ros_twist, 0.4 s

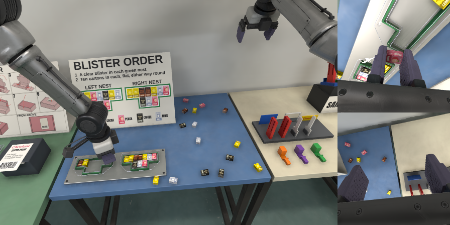R 269 -135 324, 37 0 -93, 0 -100 0, 94. L -21 422 55, 0 0 -100, 93 37 0, 25. Base. Camera -456 207 576, 78 0 -63, -6 -100 -6

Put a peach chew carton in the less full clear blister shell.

right_twist: {linear: {x: 0.000, y: 0.000, z: 0.000}, angular: {x: 0.00, y: 0.00, z: 0.00}}
right_gripper: {position: 0.094}
left_twist: {linear: {x: 0.017, y: 0.148, z: -0.012}, angular: {x: -0.01, y: 0.00, z: -0.70}}
left_gripper: {position: 0.020}
cmd_vel: {linear: {x: 0.000, y: 0.000}, angular: {z: 0.000}}
